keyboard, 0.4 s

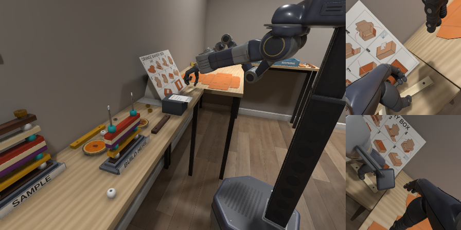R 245 268 1330, -5 100 3, -96 -6 27, 96, tips 15 -12 123, 21 106 124, 4 106 125, -13 107 122, -28 104 102. L 138 355 1216, 1 100 0, 85 -1 -52, 36, tips 15 -21 124, 23 -73 125, 6 -72 125, -9 -40 66, -21 -39 60. Base. Camera 412, 1 44 90, 100 -2 0

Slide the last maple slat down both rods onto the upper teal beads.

L> f16
